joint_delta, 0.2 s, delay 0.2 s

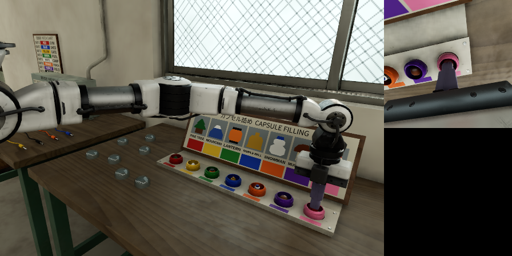R joints 15 88 93 54 -91 -86 -71, 740 -451 44, 0 -1 -100, 2 -100 1, 0. Torso joints 641. Base. Camera 137 -526 416, 75 58 -33, 62 -79 2

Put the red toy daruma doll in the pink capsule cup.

R505500499488500499507500 B500500500
